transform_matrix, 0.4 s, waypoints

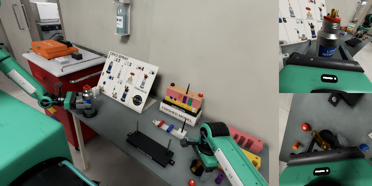R 503 -409 16, 0 0 -100, 81 58 0, 81. L 538 215 96, 66 -75 -8, -75 -66 0, 100. Base. Camera 49 -330 591, 76 37 -53, 47 -88 7
right matrix: -0.581 0.814 0.000 0.503 0.814 0.581 -0.004 -0.409 -0.003 -0.002 -1.000 0.016; gripper: 0.081
left matrix: 0.056 -0.747 0.662 0.538 -0.056 -0.664 -0.745 0.215 0.997 0.005 -0.079 0.096; gripper: 0.100
base: 0.000 0.000 0.000

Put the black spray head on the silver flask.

right matrix: -0.582 0.814 -0.003 0.504 0.814 0.582 -0.003 -0.409 -0.001 -0.004 -1.000 0.016; gripper: 0.018
left matrix: 0.057 -0.747 0.662 0.538 -0.064 -0.665 -0.744 0.215 0.996 0.000 -0.086 0.096; gripper: 0.037
